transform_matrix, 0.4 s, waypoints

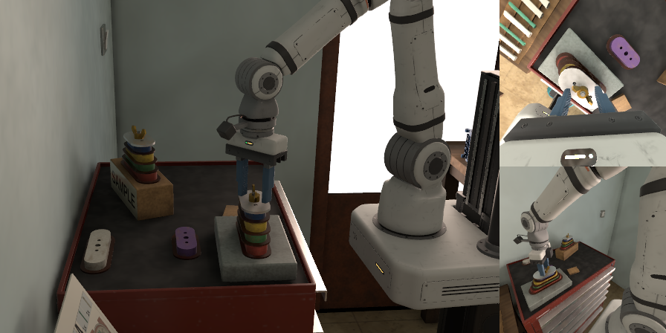R 449 116 1094, 0 0 -100, 70 -72 0, 46. Base. Camera 691 1250 1568, -19 -92 -34, -98 19 3
matrix: 0.718 0.696 0.005 0.449 0.696 -0.718 -0.002 0.116 0.002 0.004 -1.000 1.094; gripper: 0.046
base: 0.000 0.000 0.000

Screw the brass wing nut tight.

matrix: 0.723 0.691 0.005 0.449 0.691 -0.723 -0.001 0.116 0.002 0.004 -1.000 1.149; gripper: 0.066
